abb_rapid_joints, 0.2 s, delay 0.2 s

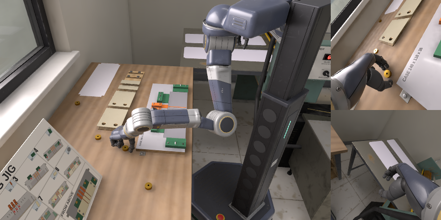R joints 105 42 -82 136 35 -96 28, 341 -340 996, -1 0 -100, 94 -34 0, 37, tips 15 21 125, 24 73 126, 6 72 125, -10 41 66, -21 39 59. L joints -41 -30 109 90 58 -76 -52, 201 569 836, 0 0 -100, -97 -25 0, 39, tips 15 -20 124, 24 -74 125, 6 -74 126, -10 -41 66, -21 -39 60. Torso joints 619. Base. Camera -470 918 1578, 62 -51 -60, -64 -77 1
T_ROB_R: MoveAbsJ [104.7,41.9,-82.1,136.2,35.0,-95.5,28.3], vmax, fine, tool0;
T_ROB_R: g_MoveTo 36.8;
T_ROB_R: Set_thumb [15.4,20.7,124.6];
T_ROB_R: Set_index [23.6,72.6,125.6];
T_ROB_R: Set_middle [5.9,72.4,125.3];
T_ROB_R: Set_ring [-10.0,40.5,65.8];
T_ROB_R: Set_little [-21.3,39.1,59.3];
T_ROB_L: MoveAbsJ [-41.0,-30.3,109.1,89.9,57.9,-76.0,-52.1], vmax, fine, tool0;
T_ROB_L: g_MoveTo 39.1;
T_ROB_L: Set_thumb [15.0,-19.8,124.4];
T_ROB_L: Set_index [24.1,-74.0,125.1];
T_ROB_L: Set_middle [6.4,-73.9,125.5];
T_ROB_L: Set_ring [-9.6,-40.5,66.4];
T_ROB_L: Set_little [-20.9,-38.7,59.9];
Set_torso [618.9];
Set_base [0.0,0.0,0.0];

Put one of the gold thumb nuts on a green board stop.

T_ROB_R: g_MoveTo 36.9;
T_ROB_R: Set_thumb [15.1,20.3,124.7];
T_ROB_R: Set_index [23.4,71.8,125.6];
T_ROB_R: Set_middle [5.8,72.1,125.4];
T_ROB_R: Set_ring [-10.0,40.7,66.1];
T_ROB_R: Set_little [-21.0,39.1,59.2];
T_ROB_L: MoveAbsJ [-40.9,-30.3,109.1,90.0,57.8,-76.0,-52.1], vmax, fine, tool0;
T_ROB_L: g_MoveTo 29.0;
T_ROB_L: Set_thumb [15.0,-24.8,124.3];
T_ROB_L: Set_index [24.1,-70.0,125.1];
T_ROB_L: Set_middle [6.4,-67.9,125.5];
T_ROB_L: Set_ring [-9.6,-40.6,65.9];
T_ROB_L: Set_little [-20.6,-38.6,60.0];
